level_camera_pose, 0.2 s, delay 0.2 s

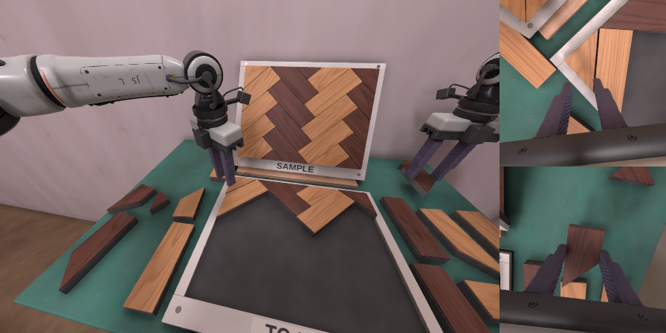R 492 300 361, 1 100 0, 99 -1 -15, 53. L -67 302 351, 6 100 6, 72 0 -70, 34. Base. Camera 374, 0 60 80, 100 0 0
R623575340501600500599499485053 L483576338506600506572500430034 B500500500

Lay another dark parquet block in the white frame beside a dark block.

R601573328500600500599500516043 L472575355509597521591500458013
